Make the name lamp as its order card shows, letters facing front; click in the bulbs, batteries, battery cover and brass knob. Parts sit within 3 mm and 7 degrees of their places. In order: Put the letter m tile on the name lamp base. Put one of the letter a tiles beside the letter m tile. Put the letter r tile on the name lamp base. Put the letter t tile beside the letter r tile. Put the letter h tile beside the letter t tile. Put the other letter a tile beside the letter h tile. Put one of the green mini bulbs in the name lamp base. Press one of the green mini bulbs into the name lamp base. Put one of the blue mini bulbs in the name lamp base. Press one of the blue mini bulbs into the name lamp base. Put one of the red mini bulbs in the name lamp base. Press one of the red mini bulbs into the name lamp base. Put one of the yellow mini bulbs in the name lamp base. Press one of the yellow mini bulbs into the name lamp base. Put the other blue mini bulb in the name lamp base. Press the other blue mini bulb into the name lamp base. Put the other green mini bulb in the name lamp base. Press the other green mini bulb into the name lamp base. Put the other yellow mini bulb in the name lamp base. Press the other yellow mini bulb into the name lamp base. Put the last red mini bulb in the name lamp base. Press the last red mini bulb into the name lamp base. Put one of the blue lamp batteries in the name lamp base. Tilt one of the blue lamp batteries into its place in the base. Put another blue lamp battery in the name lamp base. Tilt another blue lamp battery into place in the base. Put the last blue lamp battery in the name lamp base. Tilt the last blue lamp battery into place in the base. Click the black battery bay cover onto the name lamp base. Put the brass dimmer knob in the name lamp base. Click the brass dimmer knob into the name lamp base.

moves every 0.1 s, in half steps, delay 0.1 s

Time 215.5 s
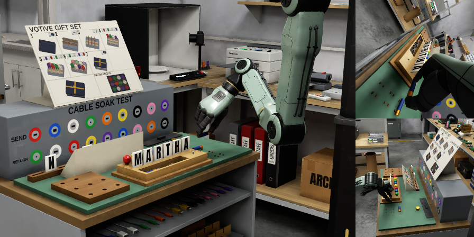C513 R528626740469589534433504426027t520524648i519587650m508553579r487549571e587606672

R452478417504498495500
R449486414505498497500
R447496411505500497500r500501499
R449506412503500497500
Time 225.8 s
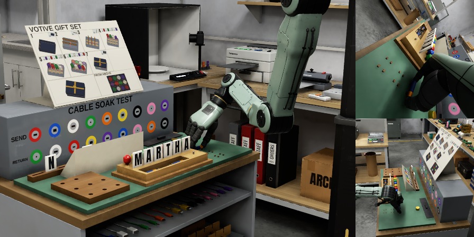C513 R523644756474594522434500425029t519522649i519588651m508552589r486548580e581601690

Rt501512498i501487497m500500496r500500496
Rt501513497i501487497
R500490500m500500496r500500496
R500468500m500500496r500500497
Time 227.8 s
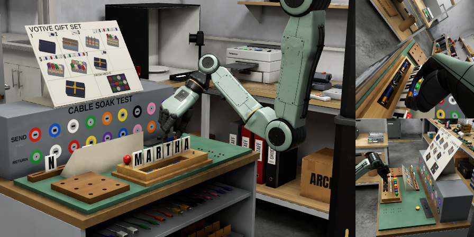C513 R498621697475594523434500425028t519522649i520585650m508554576r486551568e586607662

R484560464
R493552483
R499534498
R500516500
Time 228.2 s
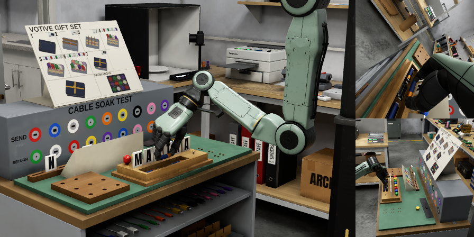C513 R494633688475594523433500425028t519522649i520585650m508554576r486551568e592607657

hold
hold
hold
hold
R500504500
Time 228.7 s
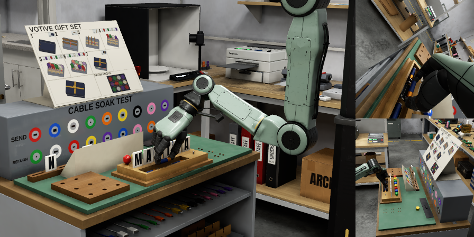C513 R494635688474594523434500425028t519522649i520585650m508554576r486551568e593607656

R501508498
R501508498
R500508500
R500508500
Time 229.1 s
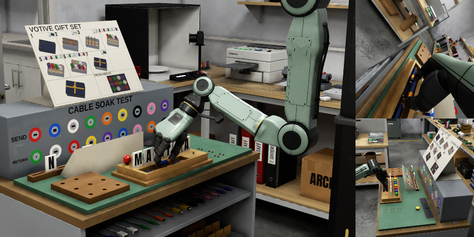C513 R494636688474594523434500425028t519522649i520585650m508554576r486551568e593607656

R500508500
R500508500
R500506500
hold
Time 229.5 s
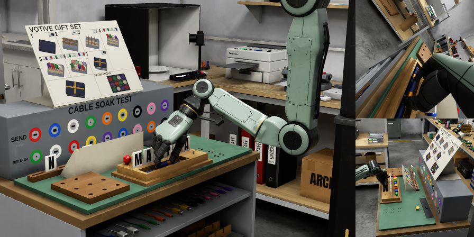C513 R494638688474594523434500425028t519522649i519586650m508554576r486551568e594607655

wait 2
R500498500t501506499i501494499r500501500
R500494500t499500500i500499500r500501500
R499488502t500499500i500501500r500499500
R499484504498498501500r500499500
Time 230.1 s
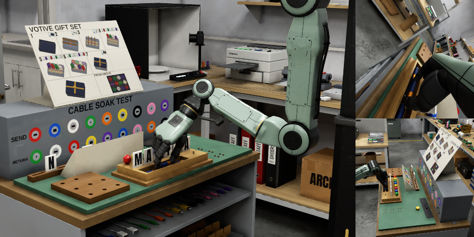C513 R494638688474594523434500425029t519521649i519586650m508554576r486551568e594607655

R501484504497498503500t500499500i500501500
R501486504497498503500i500501500
Rt500495500i500505500m500500501r500500501
Ri500507500m500499506r500499506
